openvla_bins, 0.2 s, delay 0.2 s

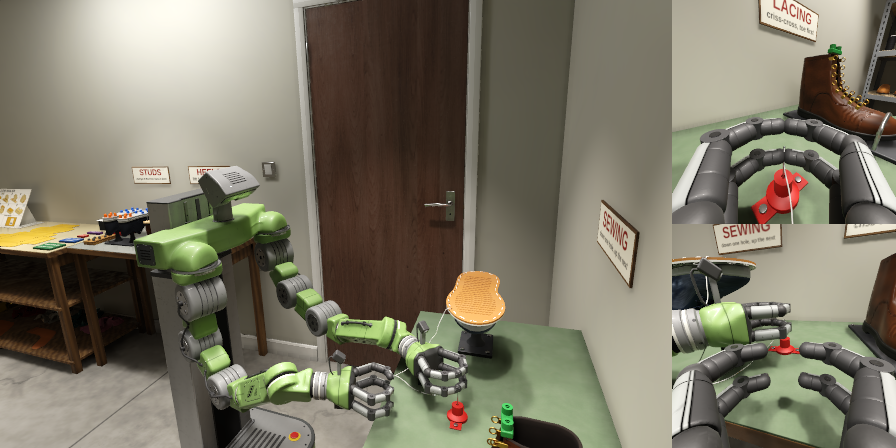R 129 367 908, 99 2 -13, -13 25 -96, 30, tips 18 -23 131, 18 23 131, -18 23 131, -18 -23 131. L 263 341 880, 46 19 -87, -88 16 -44, 0, tips 18 6 131, 18 -6 131, -18 -6 131, -18 7 131. Base. Camera 1444, -5 -97 -24

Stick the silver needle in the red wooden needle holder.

128 128 128 128 128 128 61 128 128 128 128 128 128 128 128 128 128 128 128 128 128 128 128 128 128 48 128 128 128 128 127 128 128 127 128 128 130 128 128 128 128
